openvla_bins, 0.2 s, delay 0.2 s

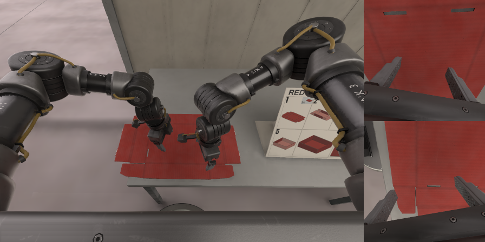R 84 125 607, -1 54 84, -25 -82 52, 110. L -66 79 675, 19 56 81, 28 -82 50, 85. Base. Head 0 55. Camera 1447, 0 -57 -82

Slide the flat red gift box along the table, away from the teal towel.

122 137 127 128 140 143 255 129 124 130 123 120 108 185 128 128 128 128 128
